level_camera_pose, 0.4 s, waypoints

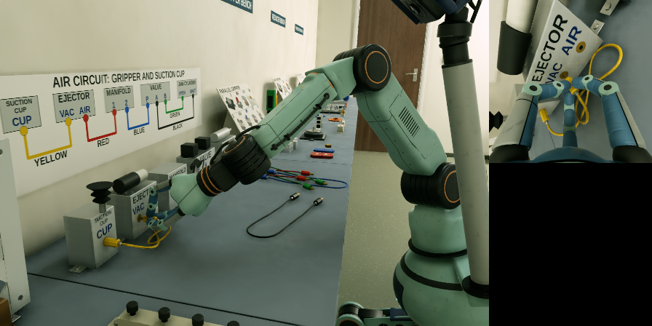R -195 324 766, -79 57 23, 55 82 -16, 6, tips 0 -8 142, 12 4 143, -12 4 143. Base. Camera 371, 0 26 97, 100 0 0
R451581442421557523555582484006t500500500i500500500m500500500 B500500500

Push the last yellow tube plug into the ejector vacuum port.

R448581442421557523554582484013t500505497i469492478m532493477
